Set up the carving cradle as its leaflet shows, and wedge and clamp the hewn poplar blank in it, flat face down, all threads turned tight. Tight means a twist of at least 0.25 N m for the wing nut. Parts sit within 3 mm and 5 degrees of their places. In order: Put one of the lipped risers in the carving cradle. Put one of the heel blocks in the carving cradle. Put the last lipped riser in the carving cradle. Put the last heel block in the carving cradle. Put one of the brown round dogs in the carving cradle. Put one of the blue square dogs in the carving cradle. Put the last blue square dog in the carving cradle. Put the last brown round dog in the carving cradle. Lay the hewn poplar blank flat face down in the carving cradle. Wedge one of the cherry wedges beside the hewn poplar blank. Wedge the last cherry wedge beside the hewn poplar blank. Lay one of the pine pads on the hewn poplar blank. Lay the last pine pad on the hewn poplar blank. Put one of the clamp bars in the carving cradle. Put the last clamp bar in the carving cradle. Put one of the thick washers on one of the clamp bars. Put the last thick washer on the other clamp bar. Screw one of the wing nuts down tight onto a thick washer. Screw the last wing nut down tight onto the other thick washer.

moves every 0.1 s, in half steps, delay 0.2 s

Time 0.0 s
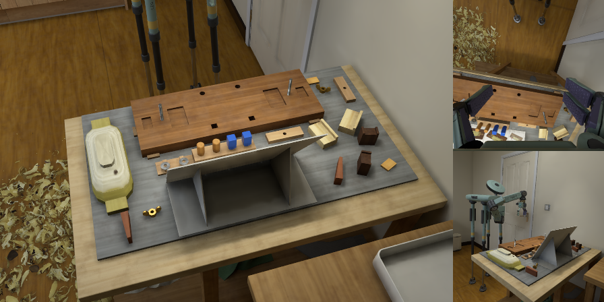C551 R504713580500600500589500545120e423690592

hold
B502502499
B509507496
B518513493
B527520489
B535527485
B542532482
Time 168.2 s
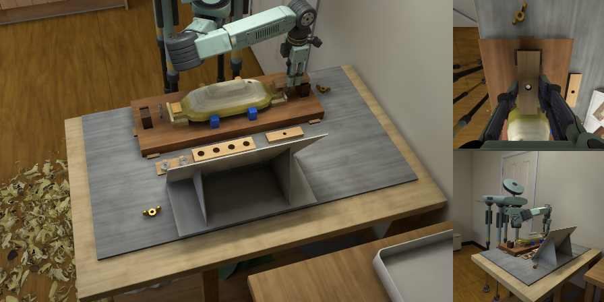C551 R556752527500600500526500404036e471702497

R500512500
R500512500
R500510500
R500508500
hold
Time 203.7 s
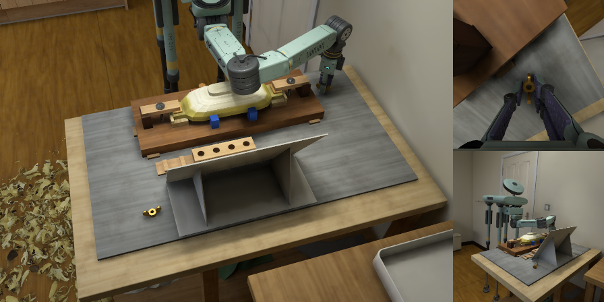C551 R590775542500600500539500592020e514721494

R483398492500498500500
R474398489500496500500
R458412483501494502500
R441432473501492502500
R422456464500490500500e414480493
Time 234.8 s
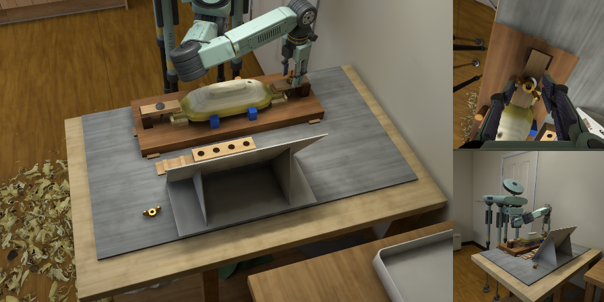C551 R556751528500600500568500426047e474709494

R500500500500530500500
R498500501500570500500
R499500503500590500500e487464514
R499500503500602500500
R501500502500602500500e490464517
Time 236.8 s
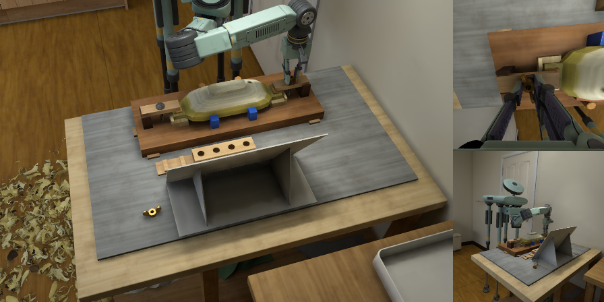C551 R556751528500600500402500481020e471701498

hold
R502498499500504500514
hold
hold
R500500500
hold
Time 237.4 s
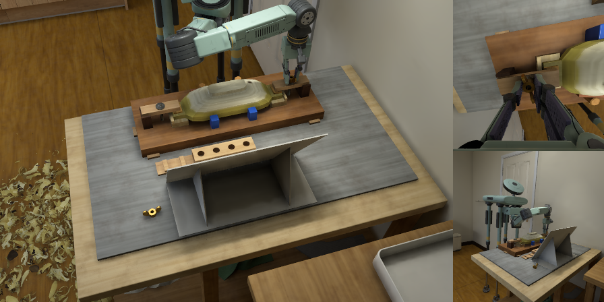C551 R556751528501600500401501489022e471701498

hold
R500490500
R500470500
R494450496500502500500
R482442488501504502500e485484511
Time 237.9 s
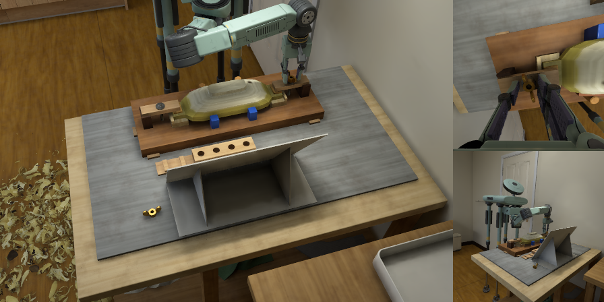C551 R556750527500600500400500490034e471700498

R460450471501510502508e461496510
R433464450500516500500e426510516
R412484435500522500500e404522523
R401498431500524500500e397534528
R400506427501524502500e399534534
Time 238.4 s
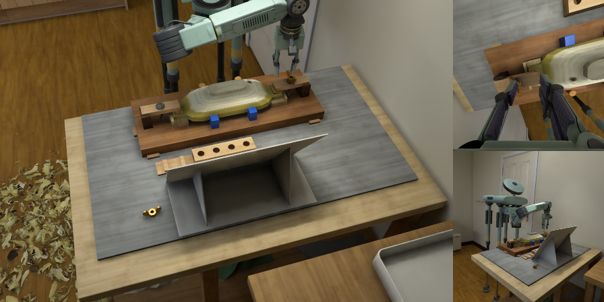C551 R546738520501600500400501499042e463698501

R401510429499524503500e400508555
R397510426499524503500e404502565
R399508430498524501500e419510560
R400510427500524500500e427498568
R402512428499524503500e440494562
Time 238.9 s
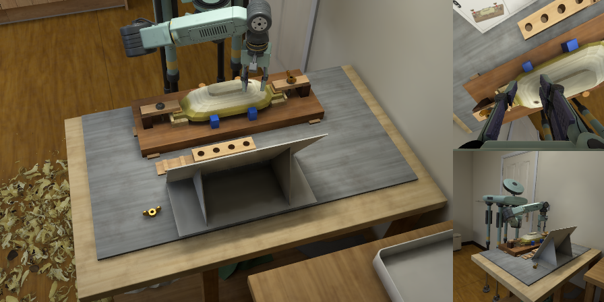C551 R523739504500600500402500518043e436704513

R401508429499524503500
R402510428498524501500
R400512427498524501500e467490551
R400510427499524503500e474484546
R401508429499524503500e482496529
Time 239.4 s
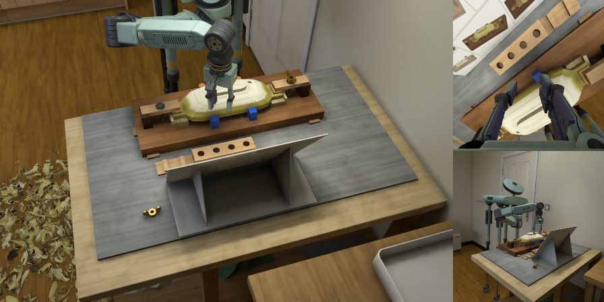C551 R494742483501600500409500541042e421706527

R399510425498524501500
R402512427498524501500
R400510427498524501500
R402510427498526501500
R402510427499526503500
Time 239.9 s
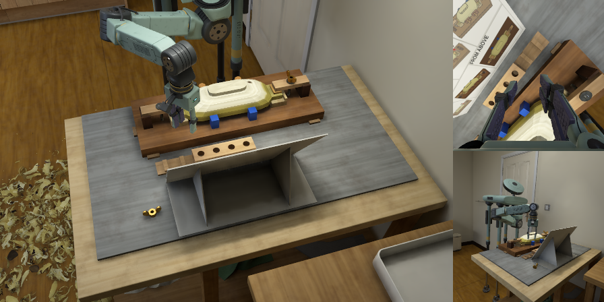C551 R468744465500600501420500560042e416706534

R405512423499524503500
R409514419498526501500
R420520412498528501500
R432524401499530503500
R463532398497530503500
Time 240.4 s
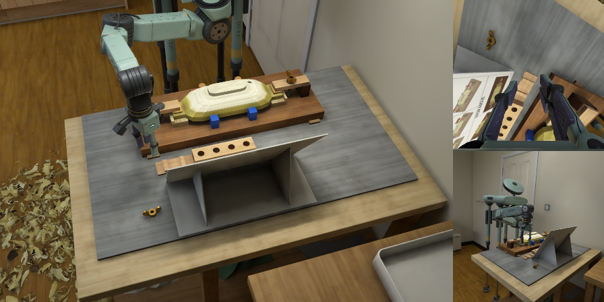C551 R443747445501600501436500577042e418709530

R501538400497528503500
R535544407497524503500
R557550415497522503500
R559554429496518502500
R547556447498512501500
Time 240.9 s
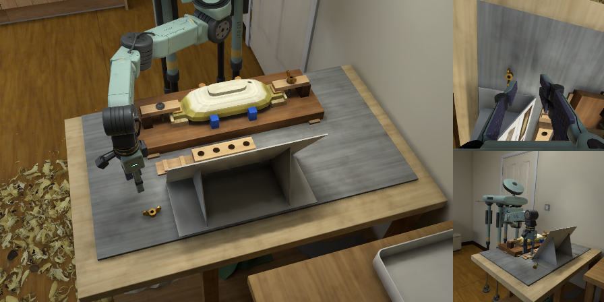C551 R438755423501600501454499589042e434713511

R529544470498506501500
R516524487
R507510495498500501500
hold
hold
